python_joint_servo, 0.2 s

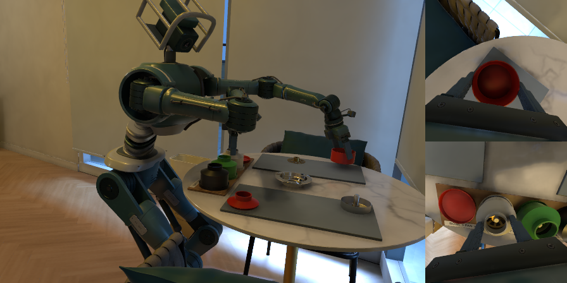R joints 84 7 -86 118 87 -95 91, 269 42 829, -1 1 -100, 34 -94 -1, 57. L joints 92 26 -100 58 -103 70 -120, 677 234 820, 37 15 -92, 40 -92 1, 89. Torso joints 265. Base. Camera 556 -1164 1159, -28 93 -24, 95 30 4
right.servo_j([1.471, 0.117, -1.503, 2.056, 1.517, -1.658, 1.584])
right.gripper.move(0.057)
left.servo_j([1.604, 0.445, -1.750, 1.016, -1.806, 1.222, -2.086])
left.gripper.move(0.089)
torso.move(0.265)
base.move(0.000, 0.000, 0.000)

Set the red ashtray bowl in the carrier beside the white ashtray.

right.servo_j([1.472, 0.117, -1.503, 2.056, 1.518, -1.659, 1.584])
right.gripper.move(0.064)
left.servo_j([1.662, 0.558, -1.776, 1.343, -1.856, 1.334, -1.784])
left.gripper.move(0.083)
